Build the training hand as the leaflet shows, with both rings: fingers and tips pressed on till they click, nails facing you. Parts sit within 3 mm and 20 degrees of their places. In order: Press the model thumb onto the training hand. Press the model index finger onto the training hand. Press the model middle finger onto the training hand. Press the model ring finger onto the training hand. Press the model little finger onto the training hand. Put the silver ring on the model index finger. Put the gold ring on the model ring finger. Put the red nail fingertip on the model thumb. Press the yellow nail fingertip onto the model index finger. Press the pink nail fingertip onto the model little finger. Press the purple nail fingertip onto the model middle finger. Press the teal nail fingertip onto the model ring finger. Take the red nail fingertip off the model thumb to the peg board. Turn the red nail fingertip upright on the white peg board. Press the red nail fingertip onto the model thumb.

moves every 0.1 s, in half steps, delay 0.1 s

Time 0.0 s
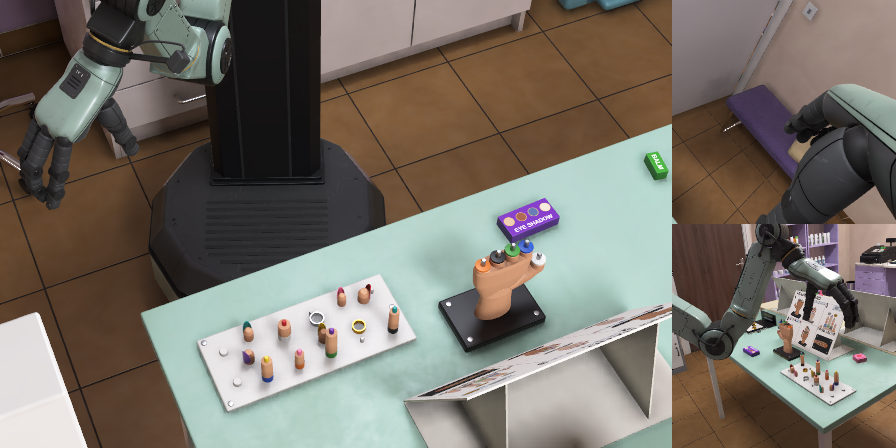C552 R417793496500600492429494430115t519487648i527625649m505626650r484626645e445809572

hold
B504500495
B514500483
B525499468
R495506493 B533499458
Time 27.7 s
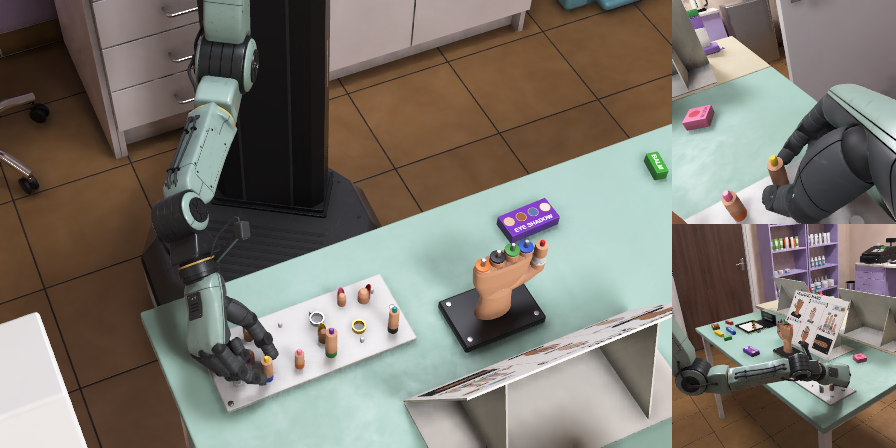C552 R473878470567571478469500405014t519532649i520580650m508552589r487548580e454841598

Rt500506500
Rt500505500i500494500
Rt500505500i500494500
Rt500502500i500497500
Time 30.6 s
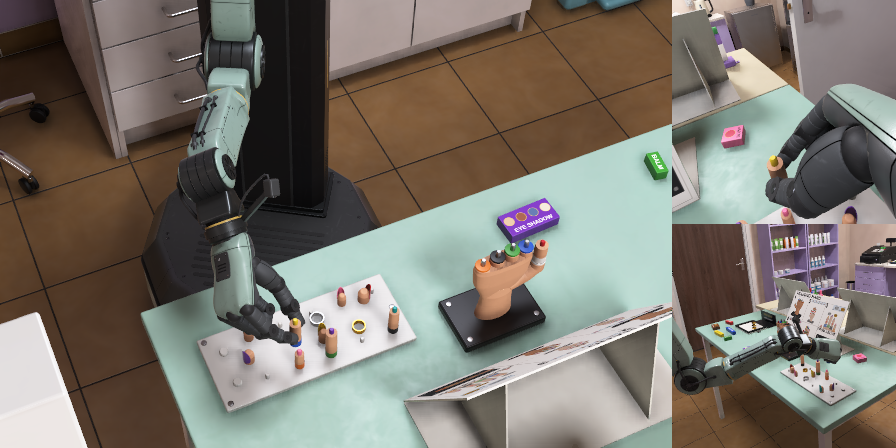C552 R488855475567571477468500405003t519540648i522571650m508554576r487552567e459842601

R588458531
R592458531
R594460533
R594462533
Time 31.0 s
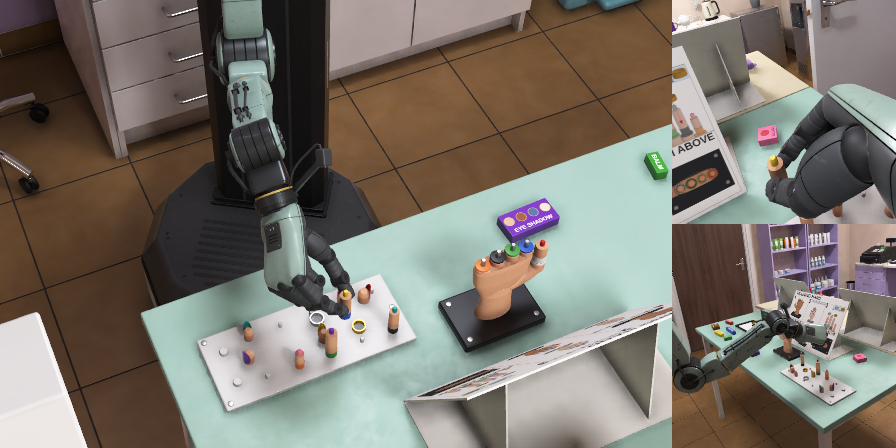C552 R506847482567571477468499405003t519540648i522571650m508554576r487552567e462842603

R594462533t503513497
R594464533
R594466533
R596468534
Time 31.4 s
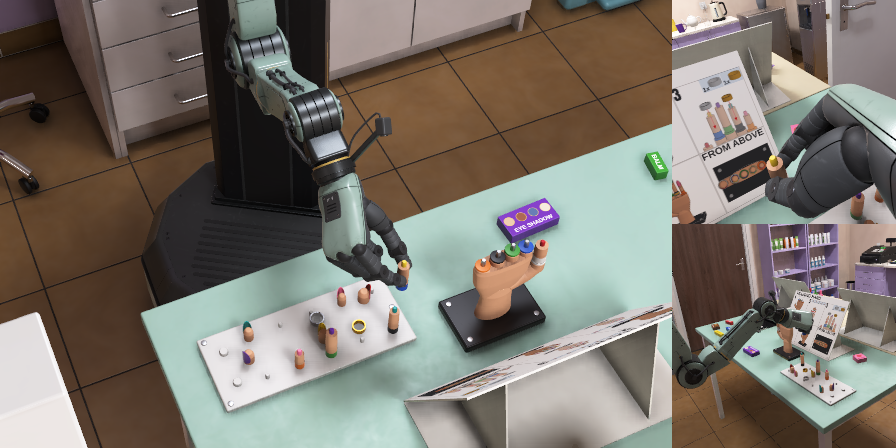C552 R530838490567571477468499405003t520540649i522571650m508554576r487552567e470842602

R592472531
R586474531
R581480529
R575482526
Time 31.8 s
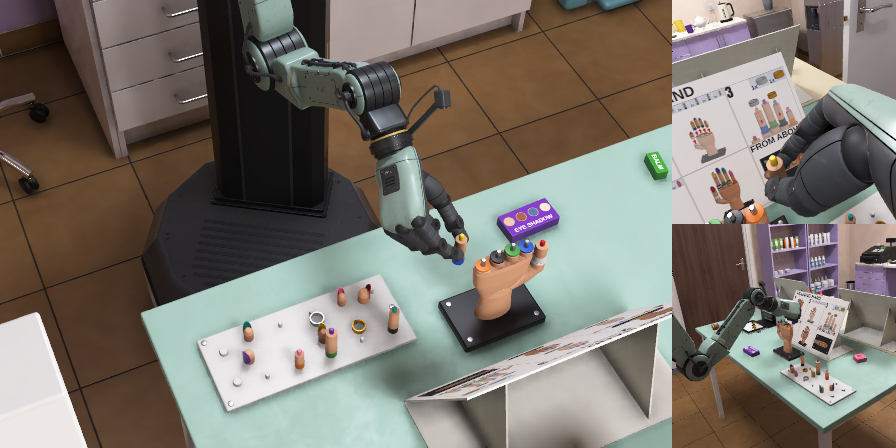C552 R548832496567571477468500405003t520540649i522571650m508554576r487552567e476840601

R567486524502498498500
R561490522
R555494519
R549498519
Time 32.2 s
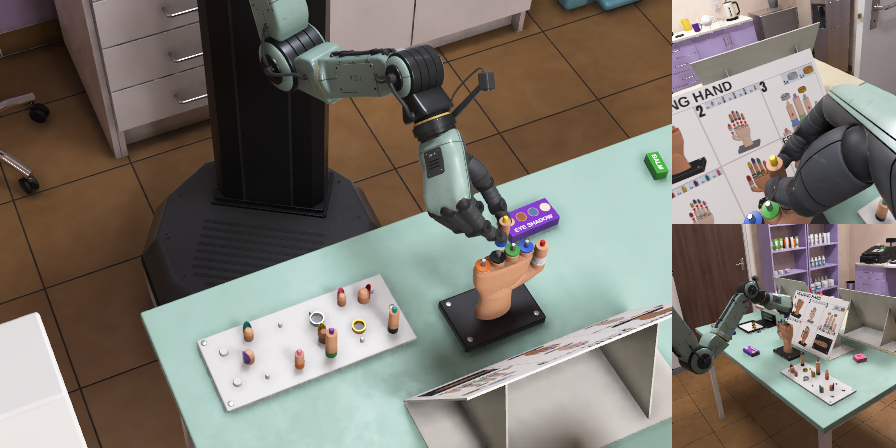C552 R565829503568570478469501405003t520540649i522571650m508554576r487552567e485838599

R539506516
R529514512
R516518505
R504520500
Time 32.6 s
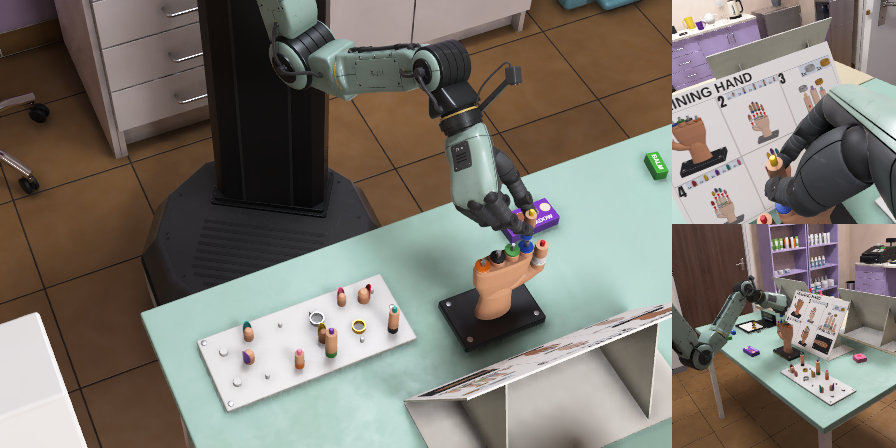C552 R573831506568570478469501405003t520540649i522571650m508554576r487552567e488837600

R500514500
hold
hold
hold
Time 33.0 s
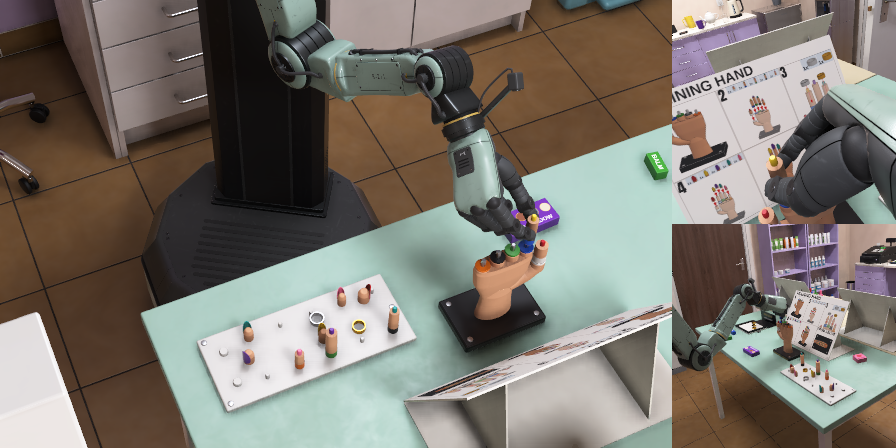C552 R573833505568570478469501405003t520540649i522571650m508554576r487552567e487838601

R500498502
hold
R500502502
R500506500
R500508500
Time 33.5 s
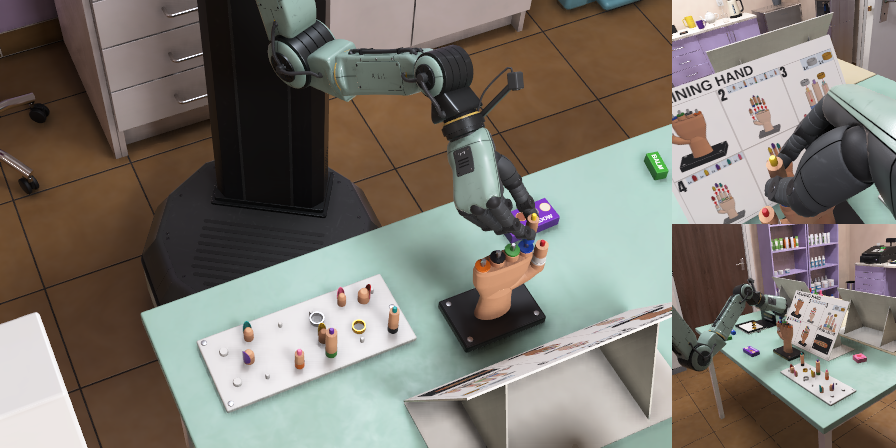C552 R573834506568570478469501405003t520540649i522571650m508554576r487552567e487838601

R498506500
R498506500
R500506500
hold
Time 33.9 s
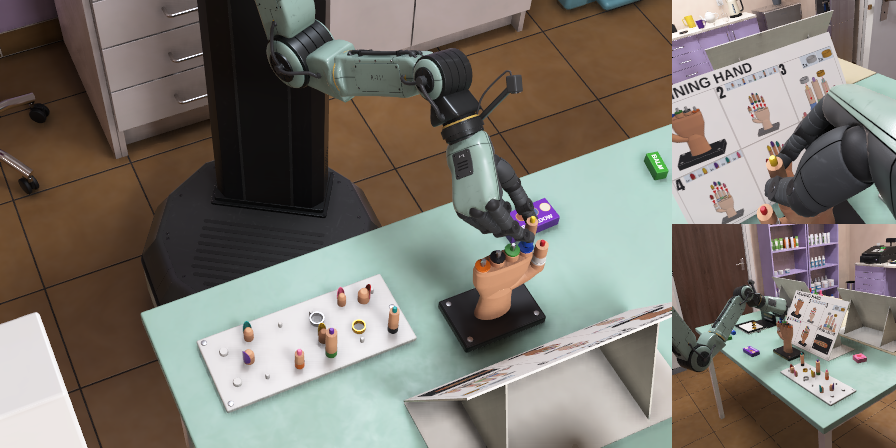C552 R573835506568570478469501405003t520540649i522571650m508554576r487552567e486838601

hold
R500500500
hold
Rt503515495i502485495
R500504500t504521493i503480493
R500508500t504522492i503480492
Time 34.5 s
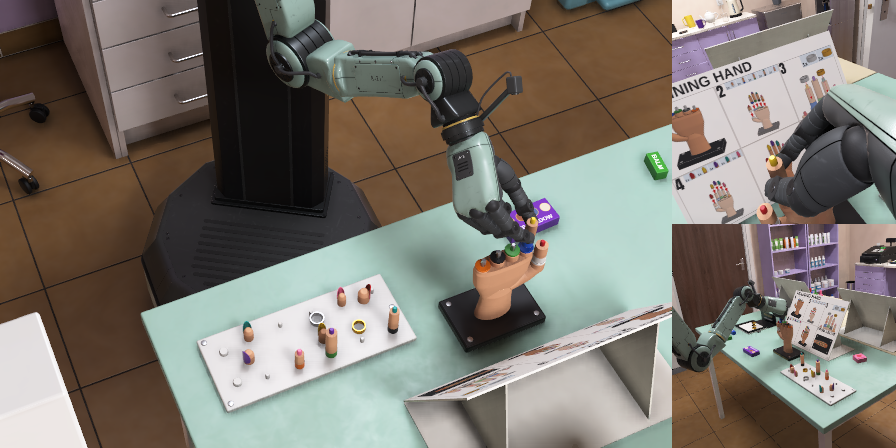C552 R573836506568570478469501405003t520540649i522571650m508554576r487552567e486838601

R500508500i504478492
R500506500
R500508500
R500512500
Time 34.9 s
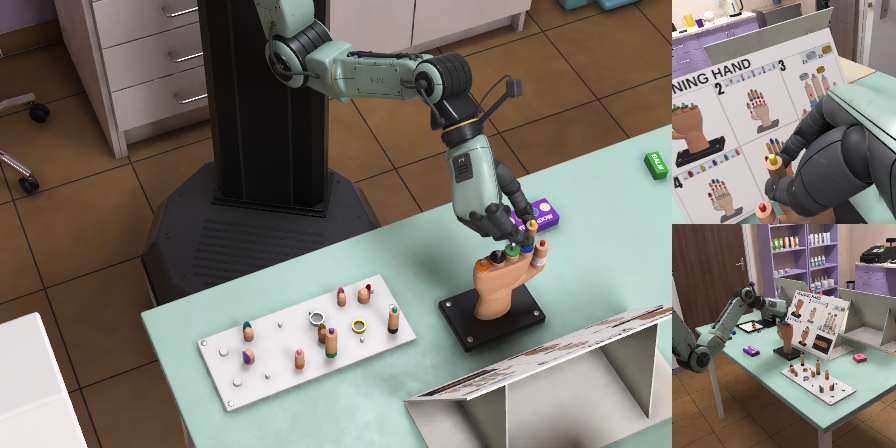C552 R573837506568570478469501405002t521541648i522571650m508554576r487552567e486838602

R500516500500500502500
R500520500
R502524500
R502526500
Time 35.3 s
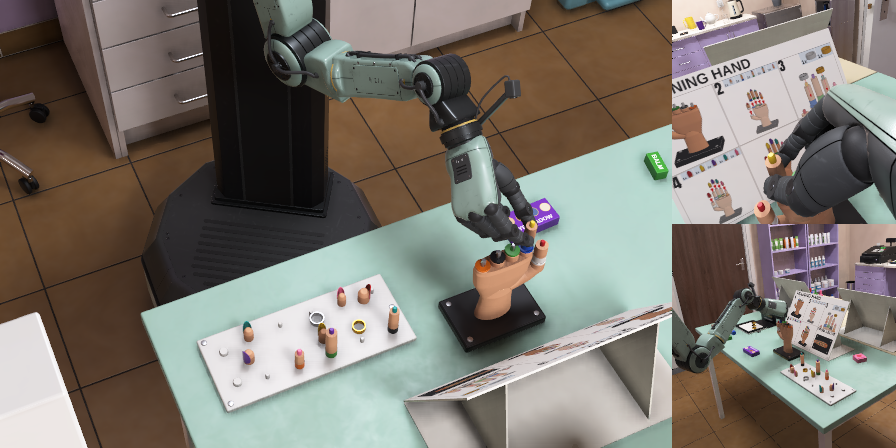C552 R573838506568570478469500405002t522542648i523572651m508554576r487552567e485839602

hold
hold
R502516498
R502510498
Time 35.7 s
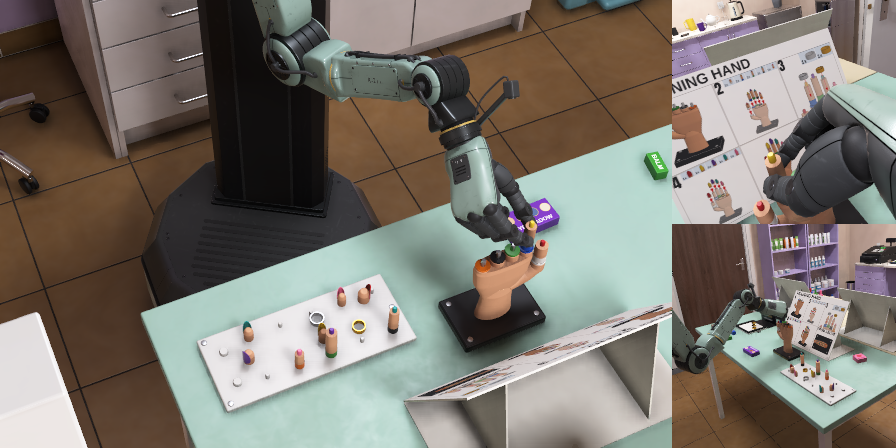C552 R573838506568570477469499405002t523542648i523571651m508554576r487552567e485839603

R502502498
R502498500
R502494500
R502492500
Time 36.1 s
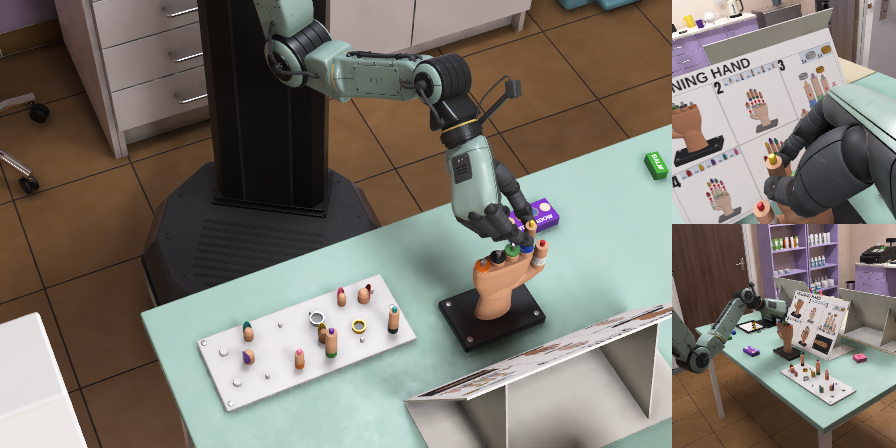C552 R573838506567571478469500405002t521541648i523571651m508554576r487552567e486838602

hold
hold
Rt502511497i501488496
Rt501500500i501500500
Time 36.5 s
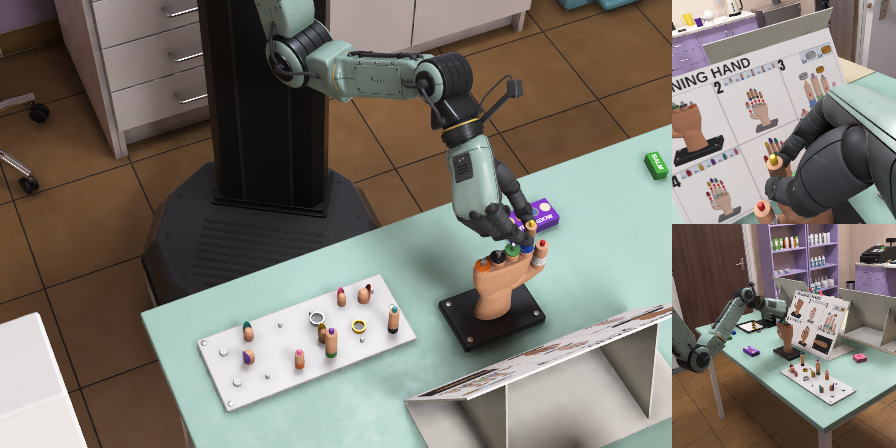C552 R573837506567571478469500405002t520541648i523571651m508554576r487552567e486838602

Rt500499500i500501500
hold
Rt501500500i500500499
Rt501499500i500501500
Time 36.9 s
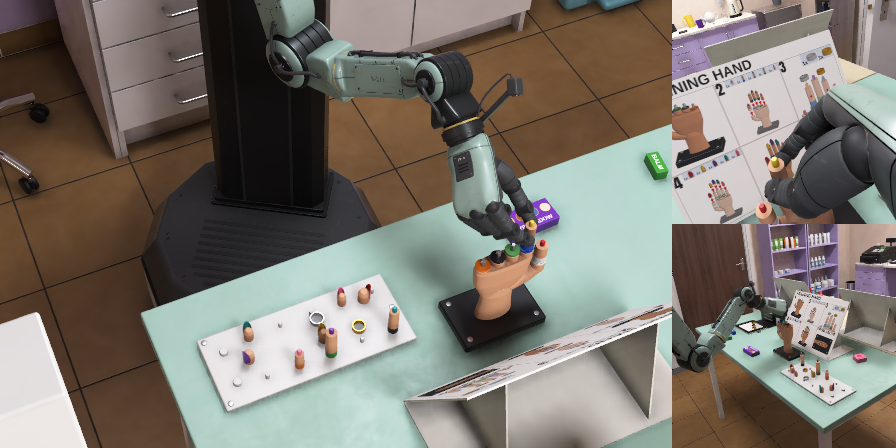C552 R573837506567571478469500405006t520539649i523574650m508554576r487552567e486838602

Rt501495500i500505500m500500501r500500501
Rt500492500i498507500m500499506r500498505
Rt499495500i498505500m500500507r500499506
Ri498502500m500500507r500499506
Rm499500507r500499506
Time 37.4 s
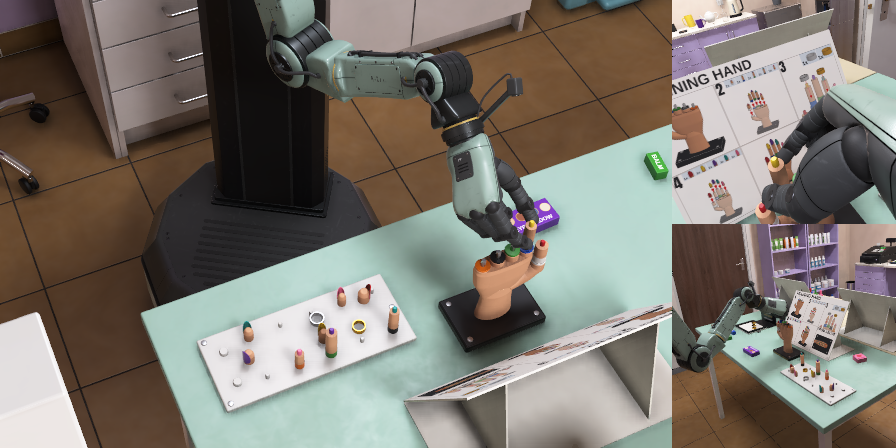C552 R573837506567571478469500405015t520533649i521580651m509553583r487551573e486838602

Ri500499499m499498505r500498505
Rm500499504r500498505
Rm500500502
Rm500501502
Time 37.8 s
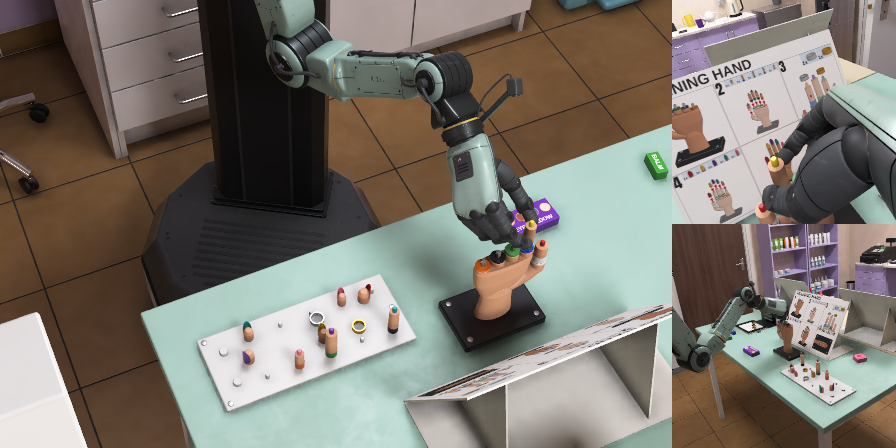C552 R573837506567571478469500405014t520533649i521579650m508552588r487549579e486838602

hold
hold
R490488499t500499500i499501500
R478478497
R462482496500502500500
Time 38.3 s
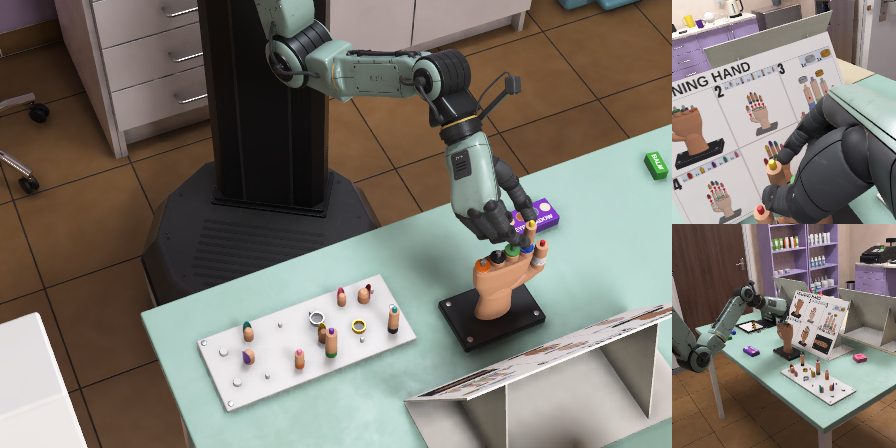C552 R572835506567571478469500405015t520532649i520580650m508553590r487548580e486838602

R448492495500504500500
R436502494500508500500
R428510496500514500500
R420518495500520500500
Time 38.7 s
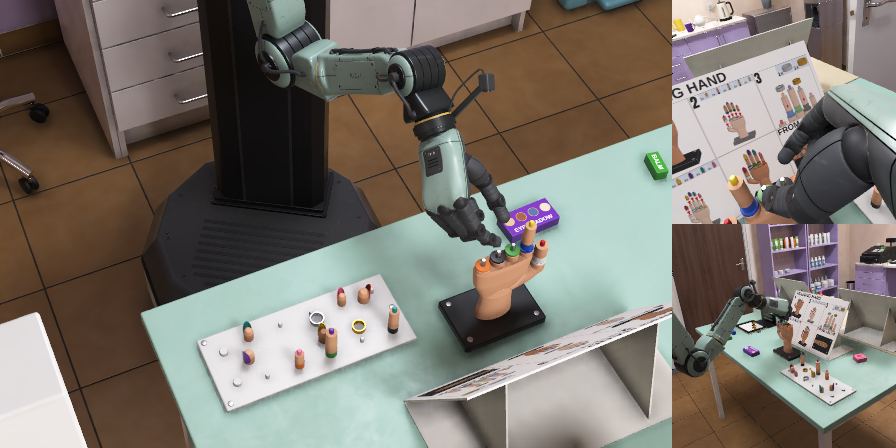C552 R559834504566571475464500407016t519532649i520580650m508553590r487548580e481840603

R412522493500526500500
R408528493500530500500
R406532491500532500500
R404536491500532500500
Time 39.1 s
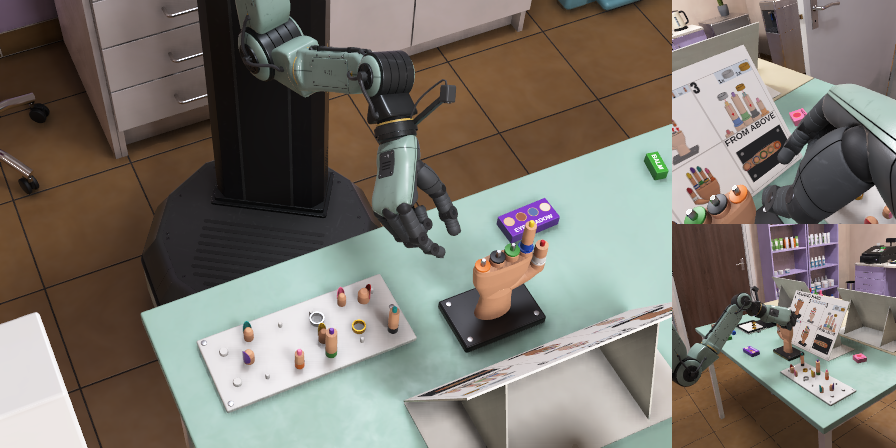C552 R539839502560570462446501416016t519532649i520580650m508553590r487548580e473843610

R406538491500532502500
R410538491500532502500
R414538489500530502500
R421538487500528502500
